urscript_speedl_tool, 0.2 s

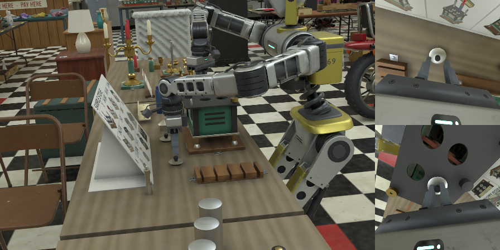R 31 407 1652, -1 100 0, -63 0 -77, 14. L -70 542 1389, 0 100 -1, -11 1 99, 32. Base. Camera 596, -2 32 95, 100 6 0

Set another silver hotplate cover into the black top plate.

speedl(in_tool([-0.002, -0.002, 0.027, 0.00, 0.00, 0.00]), a=5) # right
rq_move(254) # right
speedl(in_tool([0.002, 0.004, 0.090, 0.00, 0.00, 0.00]), a=5) # left
rq_move(181) # left
set_base([0.000, 0.000, 0.00])
